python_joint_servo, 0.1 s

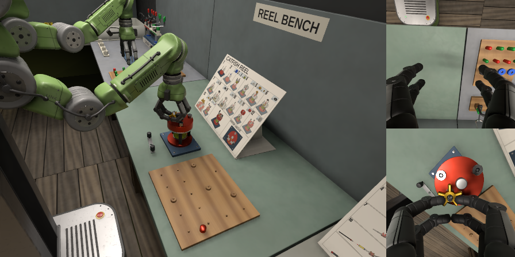R joints -13 -2 39 82 105 165 159, 482 -103 133, 1 0 -100, 75 -66 0, 15, tips 19 -16 131, 18 15 131, -18 8 127, -18 -8 127. L joints 29 -13 78 53 108 161 -10, 446 401 203, 0 0 -100, -1 100 0, 108, tips 18 62 147, 18 -62 146, -18 -62 147, -18 62 147. Torso joints 784. Base. Camera 229 -758 588, 38 73 -57, 90 -43 6
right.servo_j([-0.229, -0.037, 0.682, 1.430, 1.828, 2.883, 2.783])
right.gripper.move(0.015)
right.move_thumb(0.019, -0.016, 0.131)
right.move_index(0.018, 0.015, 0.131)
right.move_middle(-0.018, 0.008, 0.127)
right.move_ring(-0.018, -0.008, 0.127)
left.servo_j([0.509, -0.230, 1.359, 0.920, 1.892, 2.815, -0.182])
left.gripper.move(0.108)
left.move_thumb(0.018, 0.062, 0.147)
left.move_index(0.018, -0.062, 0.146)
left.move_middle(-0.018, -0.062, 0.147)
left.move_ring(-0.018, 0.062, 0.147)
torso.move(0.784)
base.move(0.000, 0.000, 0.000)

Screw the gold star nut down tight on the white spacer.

right.servo_j([-0.229, -0.062, 0.737, 1.399, 1.827, 2.883, 2.760])
right.gripper.move(0.000)
right.move_thumb(0.019, -0.015, 0.130)
right.move_index(0.018, 0.013, 0.130)
left.servo_j([0.510, -0.234, 1.362, 0.922, 1.892, 2.815, -0.183])
left.move_thumb(0.019, 0.063, 0.146)
left.move_index(0.018, -0.062, 0.147)
